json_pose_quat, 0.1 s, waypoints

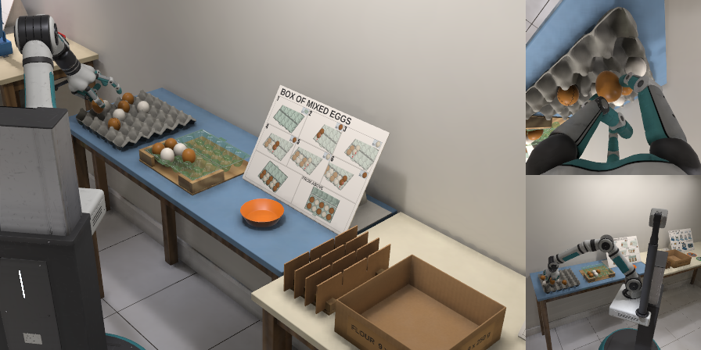R 713 90 97, 38 -33 -86, 65 -56 51, 104, tips 0 28 100, 27 -9 151, 45 61 146, -45 61 146, -25 -8 151. Base. Camera -1527 -776 1137, 86 12 -50, 14 -99 0
{"arm": {"position": [0.713, 0.090, 0.097], "rotation": [0.240, 0.877, 0.402, 0.108], "gripper": 0.104, "thumb": [0.000, 0.028, 0.100], "index": [0.027, -0.009, 0.151], "middle": [0.045, 0.061, 0.146], "ring": [-0.045, 0.061, 0.146], "little": [-0.025, -0.008, 0.151]}, "base": [0.000, 0.000, 0.000]}

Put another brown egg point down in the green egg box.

{"arm": {"position": [0.713, 0.090, 0.096], "rotation": [0.241, 0.874, 0.408, 0.111], "gripper": 0.103, "index": [0.020, -0.008, 0.149], "middle": [0.044, 0.062, 0.146], "ring": [-0.044, 0.062, 0.146], "little": [-0.019, -0.007, 0.149]}, "base": [-0.001, 0.000, 0.000]}
